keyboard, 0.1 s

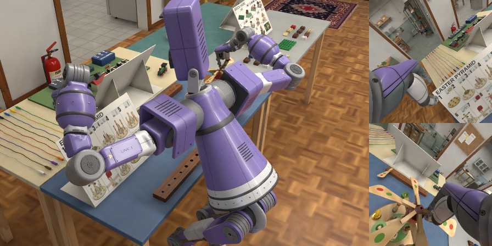R 184 911 1776, -1 100 9, -81 -6 59, 0, tips 15 34 124, 16 53 126, 7 44 63, -10 43 56. L -402 779 1150, 0 100 0, 77 0 -64, 24, tips 15 -19 124, 15 -75 126, 6 -43 74, -10 -40 66. Base. Camera 1167, 0 58 81, 100 0 0

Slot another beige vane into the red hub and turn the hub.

R> f3 s1 x1 L> x1
